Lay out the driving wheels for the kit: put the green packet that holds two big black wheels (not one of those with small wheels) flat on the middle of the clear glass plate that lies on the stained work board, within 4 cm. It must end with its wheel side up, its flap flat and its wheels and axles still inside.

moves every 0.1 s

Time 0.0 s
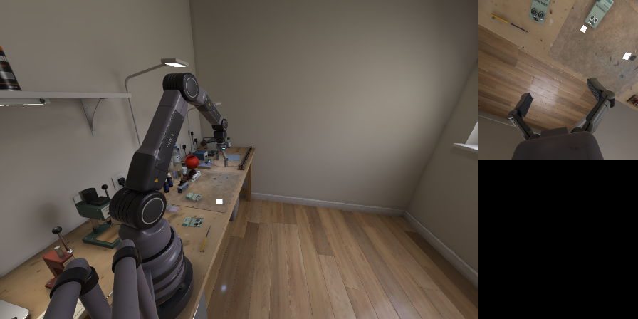C522 R476586440500600500445500583092

R500500500500500500484
R496502497500501500500
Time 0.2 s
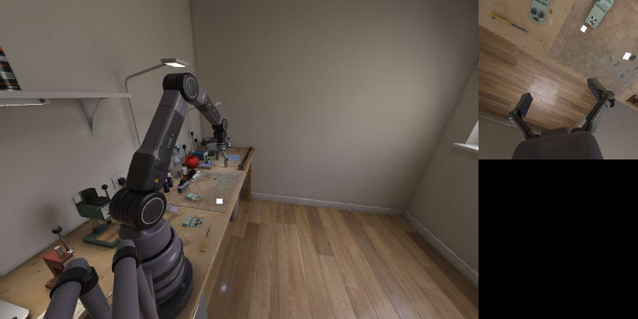C522 R476586440500600500445500584091

R490506491500503500500
R481512484500506500500
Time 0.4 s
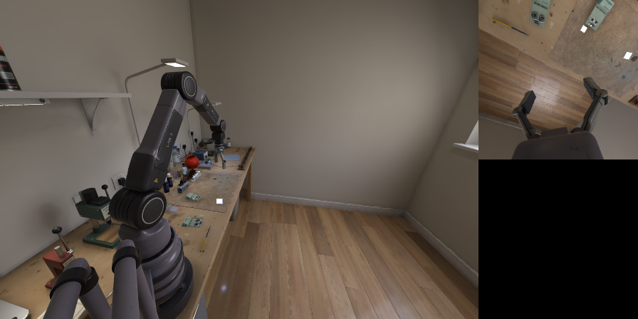C522 R473588437500600500447500585079

R473519478500510500500
R469525474500512500500
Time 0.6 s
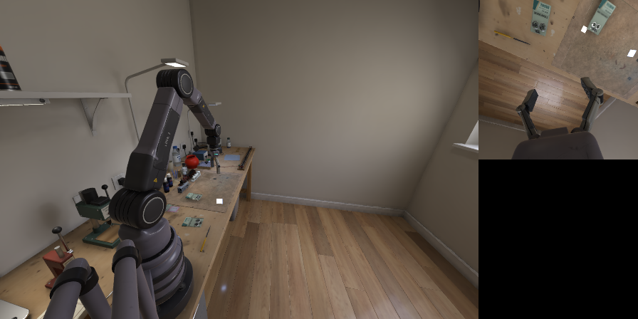C522 R467592432500600500455500589076

R468529472500514500500
R469533473500515500500
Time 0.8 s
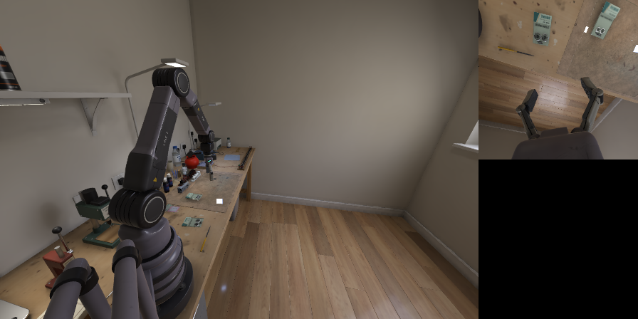C522 R460599426500600500464500593076

R470537474500516500500
R473540477500516500500
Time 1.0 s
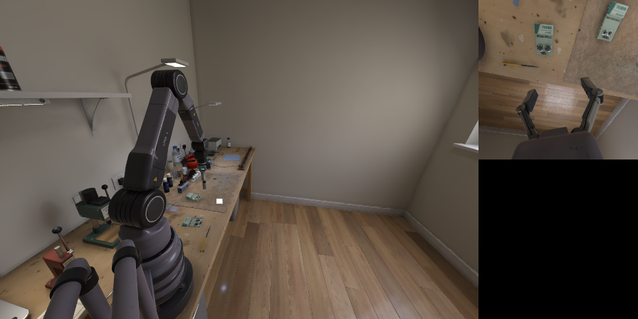C522 R454607421501600500475500597076

R476543480500516501500
R479546482500515501500
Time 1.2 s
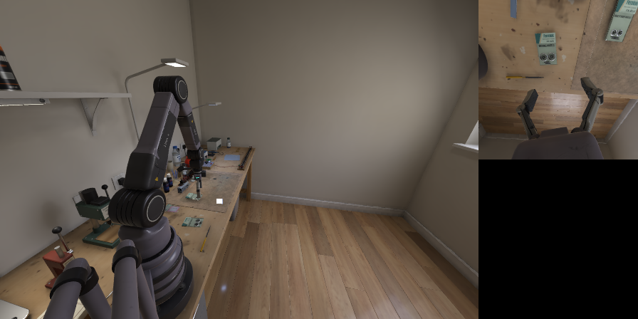C522 R449616417500600500487500599076

R482549485500515500500
R486548488500513500500
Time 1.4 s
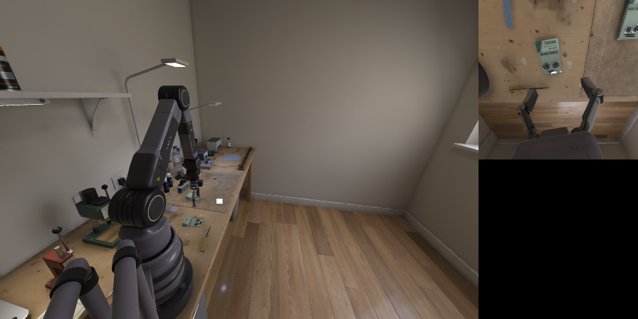C522 R445627413500600500498500600076

R490546491500511500500
R494537494500507500500
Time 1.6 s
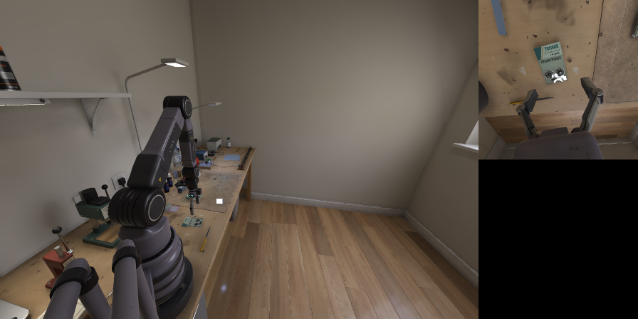C522 R444634412500600500503500600076

R496527497
R498516499500501500500
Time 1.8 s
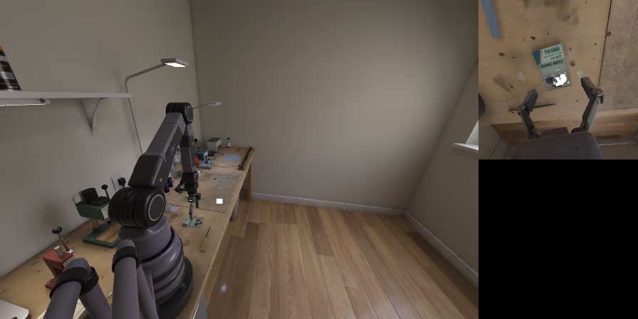C522 R443641411500600500506500600076

R499508500
hold
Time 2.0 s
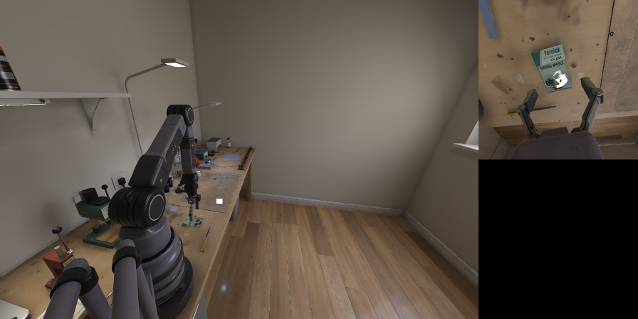C522 R443642411500600500507500600076

hold
hold
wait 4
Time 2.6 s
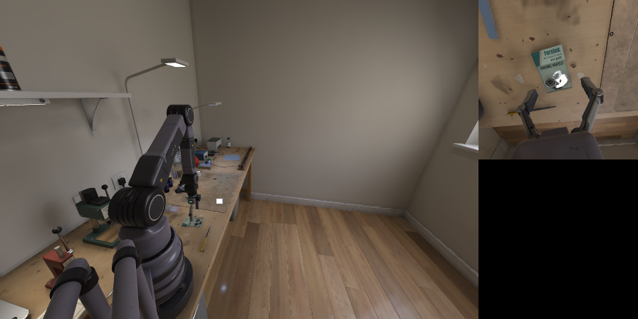C522 R443642411500600500506500600076

R504505497
R507511494
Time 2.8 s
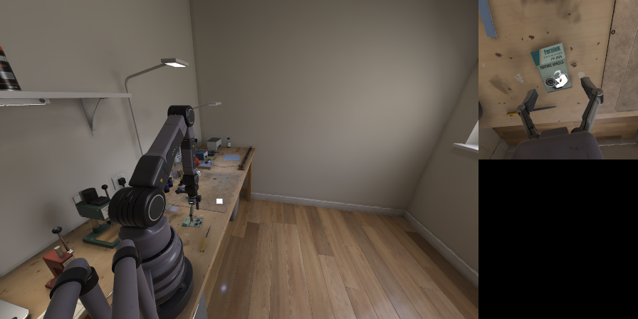C522 R444644410500600500506500600076

R506519494
R503522497
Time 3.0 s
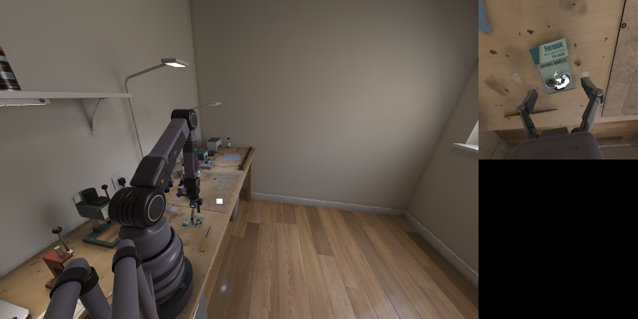C522 R445648409500600500506500600076

R502519499
R501512499
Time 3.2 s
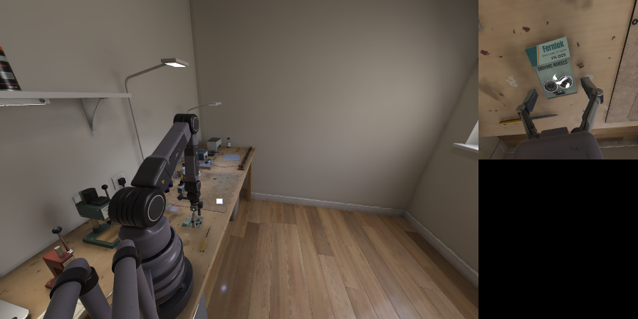C522 R445652409500600500506500600076

R500505500
R500502500
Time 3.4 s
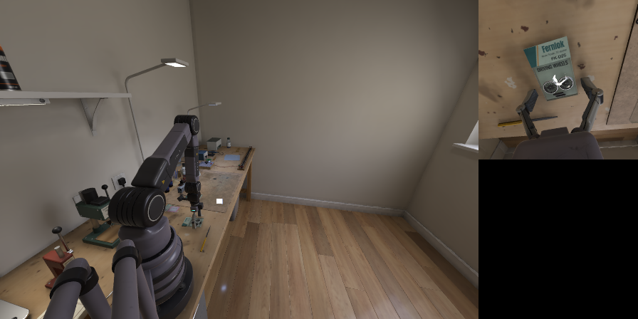C522 R445652409500600500506500600076

R500500500500499500500
R500500500500499500482
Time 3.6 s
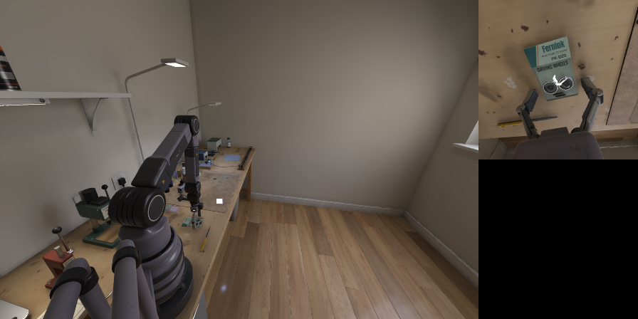C522 R445653409500600500506500600076

hold
hold
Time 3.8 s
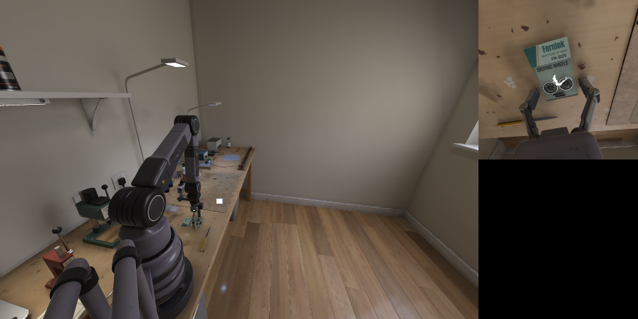C522 R445653409500600500505500600066

hold
hold
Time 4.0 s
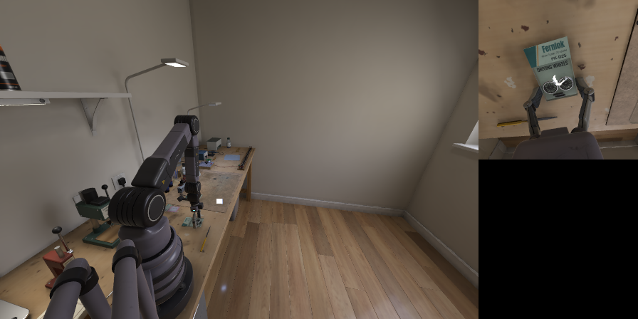C522 R445653409500600500505500600060

R500500500500500500497
hold
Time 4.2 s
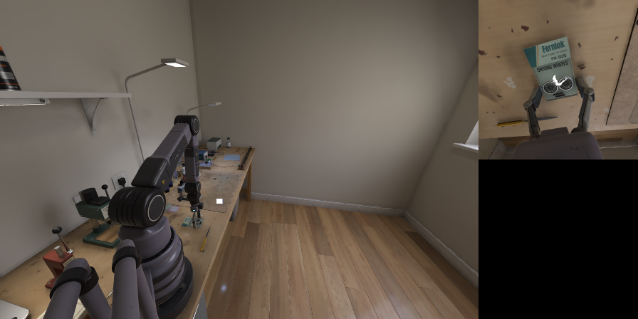C522 R445653409500600500505500600060

hold
R500499500
R500495500
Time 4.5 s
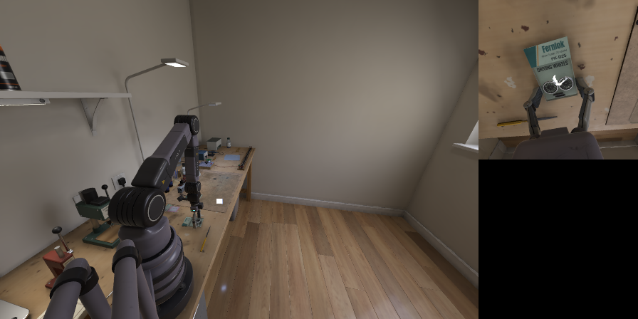C522 R445652409500600500505500600060

R500489501
R500484503
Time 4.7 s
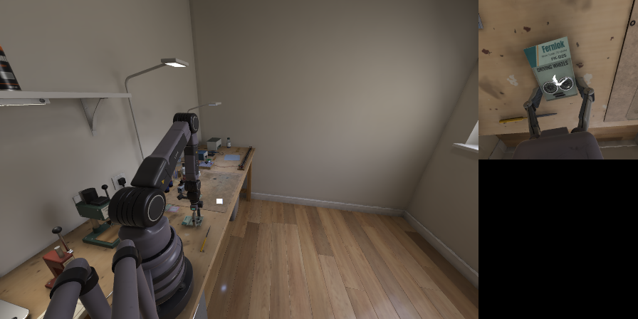C522 R445649409500600500505500600060

R501481506
R501484507
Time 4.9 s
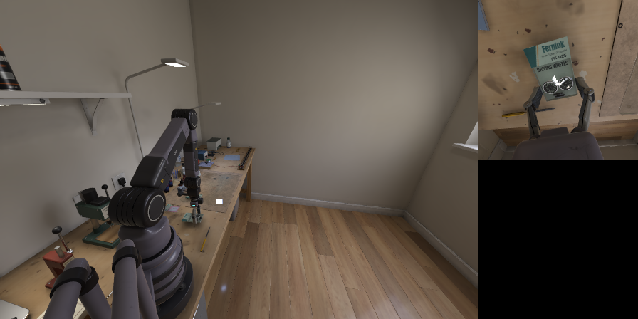C522 R445645411500600500505500600060

R501489506
R500495503
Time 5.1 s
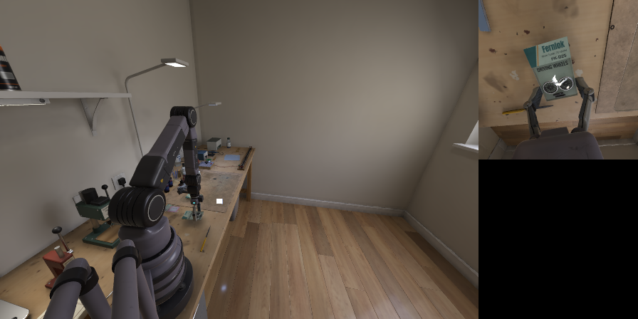C522 R446644412500600500505500600060

hold
hold
R502497509500503500500
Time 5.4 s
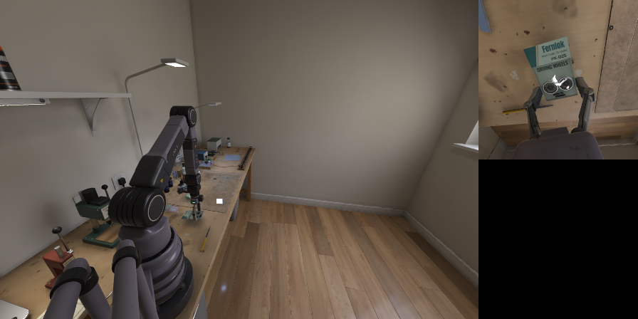C522 R445643412500600500505500600060

R503494519500506500500
R505491532500510500500
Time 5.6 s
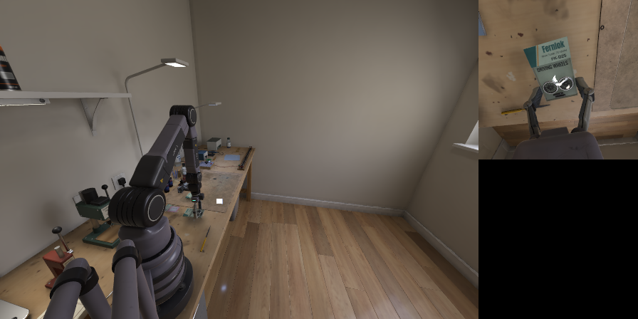C522 R446642416500600500510500600060

R507491541500514500500
R509492548500517500500
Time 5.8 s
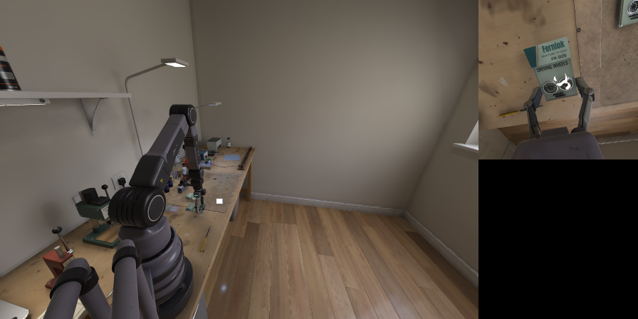C522 R448640425500600500520500598060

R508494548500518500500
R508495548501518500500
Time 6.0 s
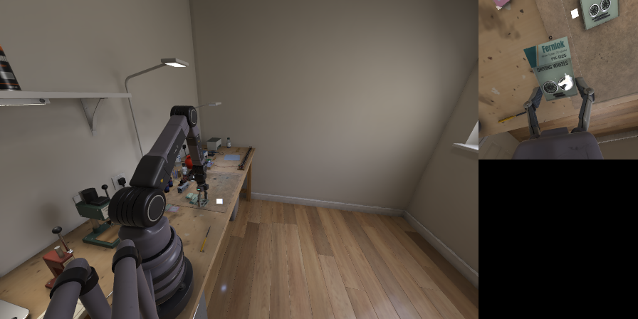C522 R449639435500600499532501595060

R508497547501518500500
R508498546500518500500
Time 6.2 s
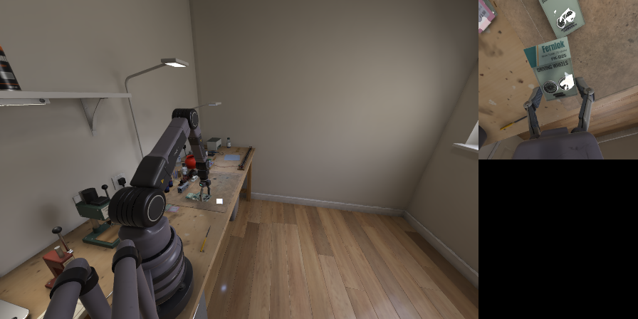C522 R451638445500600500545500589060

R507499546500518500500
R507500546500518500500
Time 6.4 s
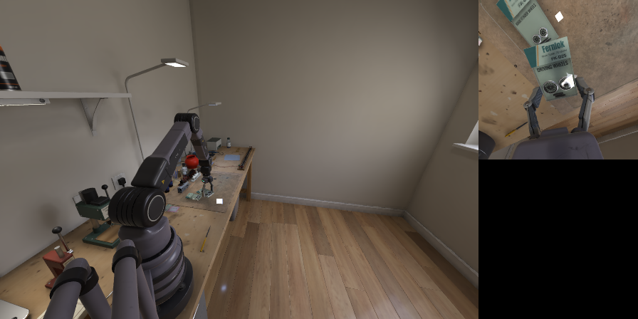C522 R453638455500600500556500583060

R508502548501518500500
R509504549501518500500
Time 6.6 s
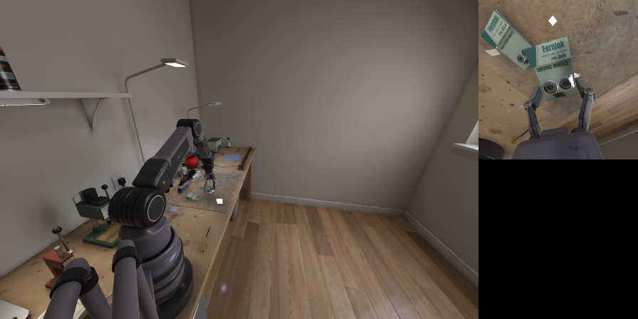C522 R454638465500600500567500574060

R508507550500518500500
R507511544500515500500
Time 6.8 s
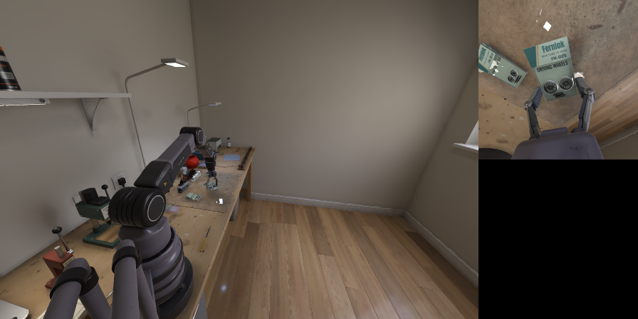C522 R456640475500600499576501565060

R506515536501512500500
R505517528501509500500
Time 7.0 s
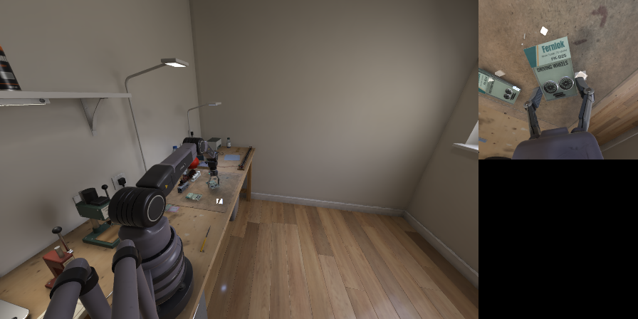C522 R457643483500600499582501557060

R503519518
R501517509
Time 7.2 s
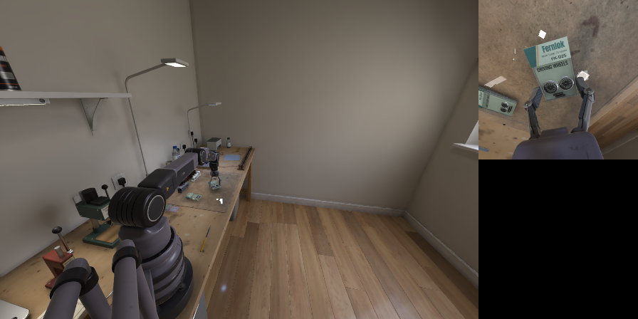C522 R458647487499600499584501554060

R500512504
R500507502
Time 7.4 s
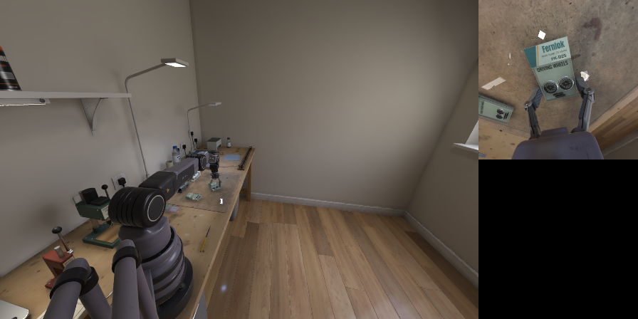C522 R458650487500600499584501554060

R500504501
hold
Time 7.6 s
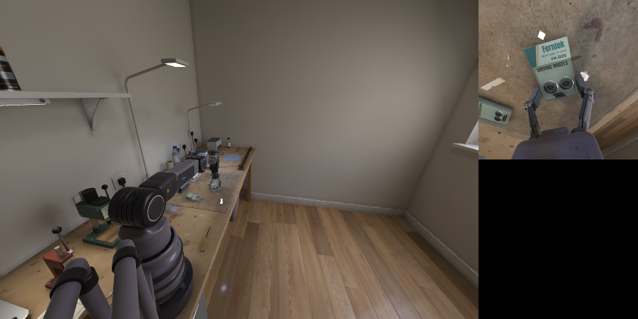C522 R458651488500600500584500554060

hold
R500501500500500500512
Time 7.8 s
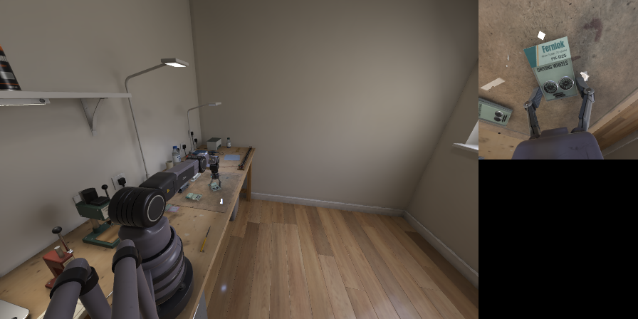C522 R458651488500600500584500554060

hold
hold
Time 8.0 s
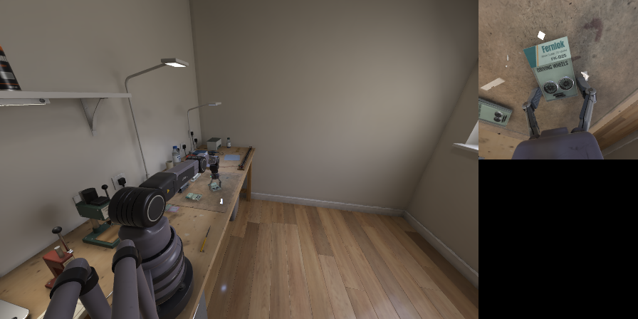C522 R458651488500600500584500554067

hold
R500499500500500500520
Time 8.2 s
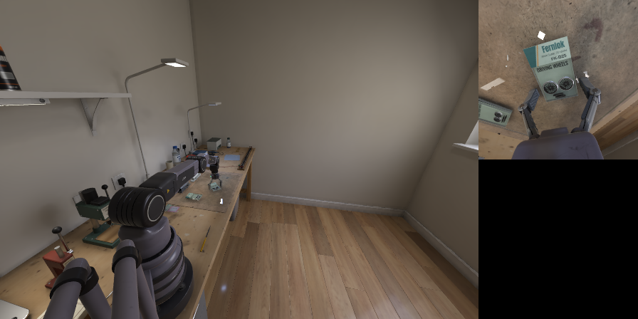C522 R458651488500600500584500554072

R500495500
R500488500
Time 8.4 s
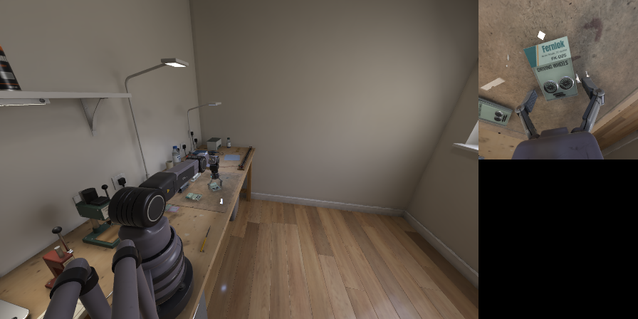C522 R458650488500600500584500554082

R500479498
R499471496
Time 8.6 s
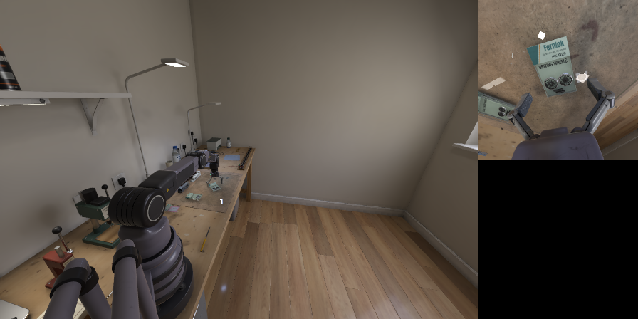C522 R458646487500600500584500554092

R499464493
R498461489
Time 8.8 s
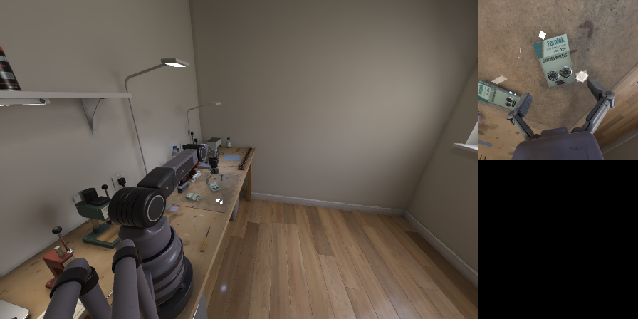C522 R458639486500600500584500554092

R498464486
R498468485
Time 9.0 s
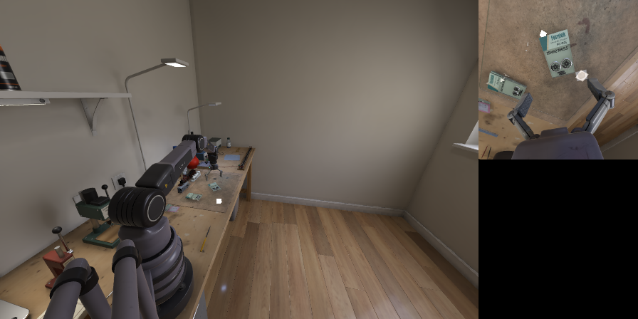C522 R457631483500600500584500554092

R498476488
R499484491
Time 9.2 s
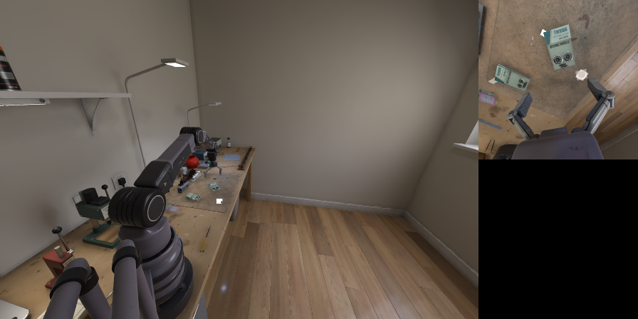C522 R457625481500600500584500554092

R499492494
hold
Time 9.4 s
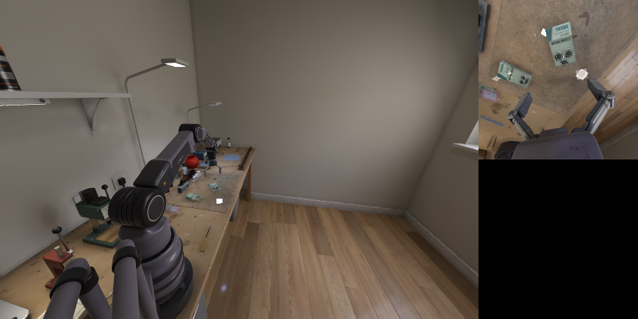C522 R457624479500600500584500554092

hold
hold
